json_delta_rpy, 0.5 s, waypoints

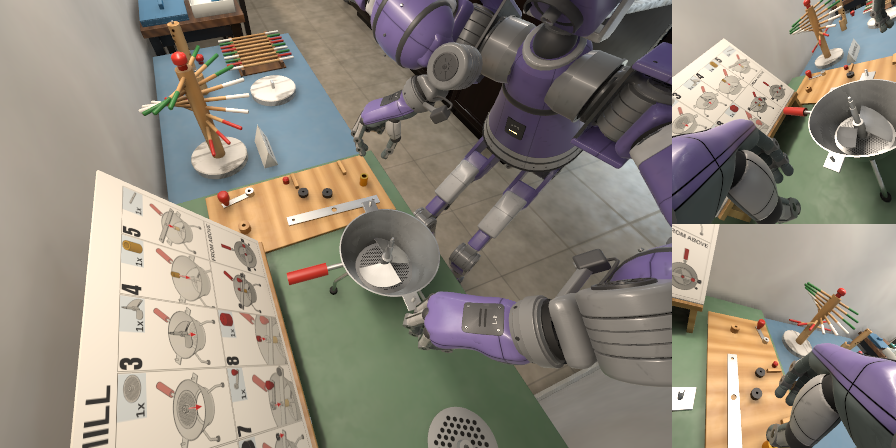R 441 -121 989, 3 0 -100, 55 -84 2, 31, tips 15 24 125, 24 70 125, 6 69 125, -10 40 66. L 637 222 1008, 0 0 -100, -54 84 0, 26, tips 15 -27 125, 23 -67 126, 6 -67 125, -10 -40 66. Base. Camera 823 220 1448, -35 -44 -83, -78 63 0

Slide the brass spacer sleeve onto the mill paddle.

{"right": {"position": {"x": -34.3, "y": -52.7, "z": -64.7}, "rotation": {"roll": 0.6, "pitch": 1.8, "yaw": -20.2}, "thumb": {"thumb_x": 0.1, "thumb_y": 0.5, "thumb_z": 0.0}, "index": {"index_x": 0.8, "index_y": -0.8, "index_z": 0.1}, "middle": {"middle_x": 0.0, "middle_y": 0.1, "middle_z": 0.0}, "ring": {"ring_x": 0.0, "ring_y": 0.0, "ring_z": 0.1}}, "left": {"position": {"x": -0.1, "y": 0.2, "z": 0.3}, "thumb": {"thumb_x": 0.2, "thumb_y": 0.1, "thumb_z": 0.0}, "index": {"index_x": 0.0, "index_y": -0.1, "index_z": 0.0}, "middle": {"middle_x": 0.0, "middle_y": 0.2, "middle_z": 0.0}, "ring": {"ring_x": 0.0, "ring_y": 0.0, "ring_z": -0.6}}}
